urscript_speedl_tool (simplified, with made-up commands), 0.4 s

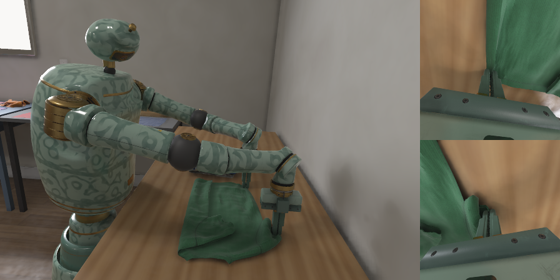R 224 486 681, 0 100 -8, 100 -1 -8, 3. L 167 486 966, 1 100 -1, -100 1 7, 4. Base. Camera 501, 1 30 95, 100 -5 0

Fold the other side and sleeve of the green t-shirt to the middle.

right: speedl(in_tool([-0.027, 0.027, -0.052, -0.17, 0.05, -0.01]), a=5)
right: rq_move(255)
left: speedl(in_tool([0.000, 0.003, -0.020, 0.09, 0.01, 0.00]), a=5)
left: rq_move(255)
set_base([0.000, 0.000, 0.000])
